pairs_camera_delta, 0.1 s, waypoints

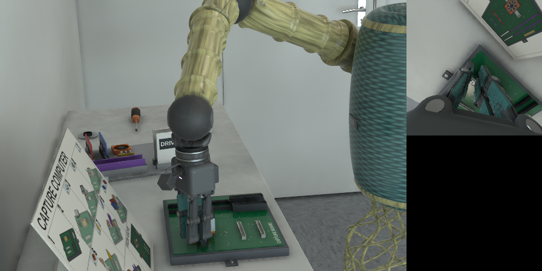R -15 186 1257, 4 95 31, -51 -25 82, 14. Camera 626, -3 -95 -31

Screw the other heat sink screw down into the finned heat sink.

position x=+8 y=+1 z=-7 rotation rx=-1.4 ry=-38.1 rz=-12.5
